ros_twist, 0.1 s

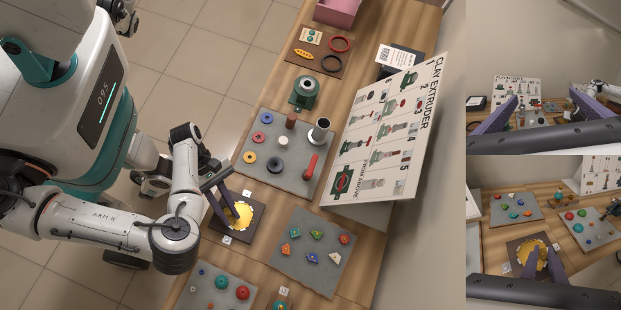R 430 -110 43, 51 -47 -72, -67 -74 0, 21. L 266 321 391, 81 -58 -7, -53 -78 33, 128. Base. Camera 481 -360 1011, -7 40 -91, 98 19 1

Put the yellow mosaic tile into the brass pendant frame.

right_twist: {linear: {x: -0.008, y: -0.014, z: -0.002}, angular: {x: 0.00, y: 0.00, z: 0.00}}
right_gripper: {position: 0.015}
left_twist: {linear: {x: 0.000, y: 0.000, z: 0.000}, angular: {x: 0.00, y: 0.00, z: 0.00}}
left_gripper: {position: 0.128}
cmd_vel: {linear: {x: 0.000, y: 0.000}, angular: {z: 0.00}}
